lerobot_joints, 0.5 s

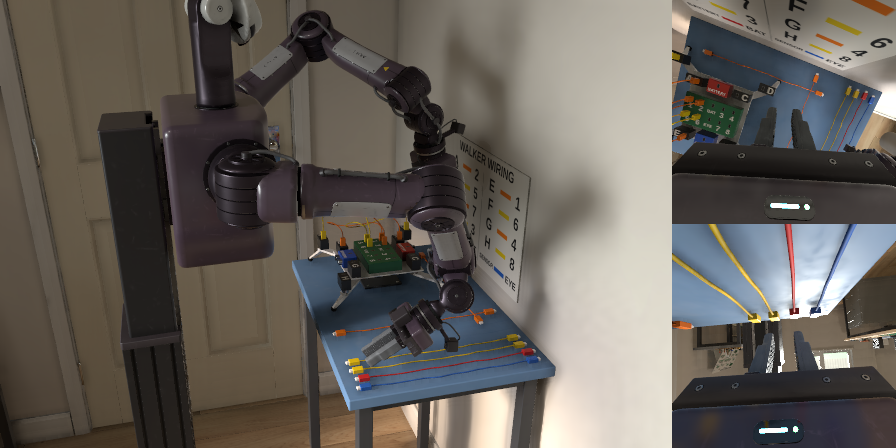R joints 88 14 -136 77 -75 59 143, 307 -145 46, -84 7 -54, -8 -100 0, 25. L joints 128 17 -123 97 -65 17 0, 551 85 267, 27 6 -96, 23 -97 0, 19. Torso joints 749. Base. Camera -35 -1189 789, 24 89 -38, 96 -26 -2
{"right_j1.pos": 88.3, "right_j2.pos": 14.1, "right_j3.pos": -136.0, "right_j4.pos": 77.3, "right_j5.pos": -74.8, "right_j6.pos": 59.4, "right_j7.pos": 142.6, "right_grip.pos": 23, "left_j1.pos": 127.8, "left_j2.pos": 17.1, "left_j3.pos": -122.8, "left_j4.pos": 96.7, "left_j5.pos": -65.3, "left_j6.pos": 16.9, "left_j7.pos": 0.1, "left_grip.pos": 17, "t1.pos": 748.7, "forward.pos": 0.0, "left.pos": 0.0, "turn_left.pos": 0.0}

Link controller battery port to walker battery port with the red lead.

{"right_j1.pos": 88.3, "right_j2.pos": 14.0, "right_j3.pos": -136.0, "right_j4.pos": 77.2, "right_j5.pos": -74.8, "right_j6.pos": 59.5, "right_j7.pos": 142.5, "right_grip.pos": 23, "left_j1.pos": 127.7, "left_j2.pos": 17.0, "left_j3.pos": -122.9, "left_j4.pos": 96.6, "left_j5.pos": -65.4, "left_j6.pos": 16.9, "left_j7.pos": 0.0, "left_grip.pos": 17, "t1.pos": 748.6, "forward.pos": -1.0, "left.pos": -8.4, "turn_left.pos": -1.5}
